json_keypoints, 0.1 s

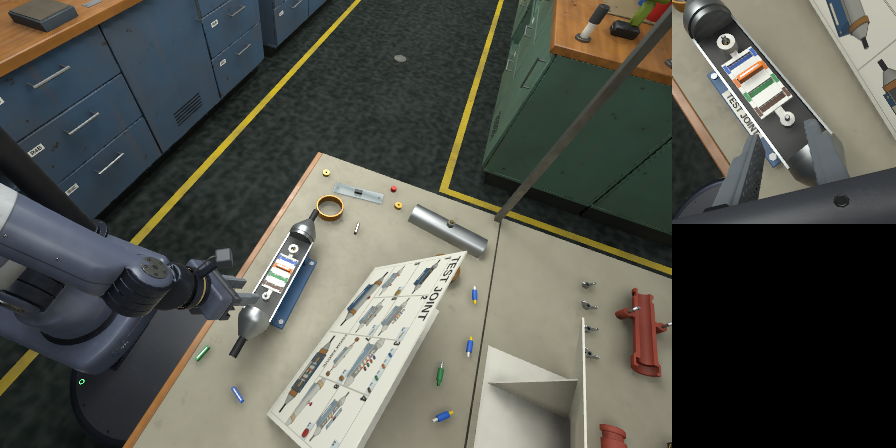R 409 131 150, 37 46 -81, 88 -45 15, 37. Base. Camera 620 -65 785, -13 55 -83, 94 34 8
{"arm": {"points": [364.9, 75.4, 246.8, 383.6, 143.4, 145.6, 434.2, 117.9, 154.1]}, "base": [0.0, 0.0, 0.000]}

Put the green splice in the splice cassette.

{"arm": {"points": [330.9, 36.7, 238.3, 334.3, 105.8, 132.7, 406.0, 76.9, 145.1]}, "base": [0.0, -0.1, 0.000]}
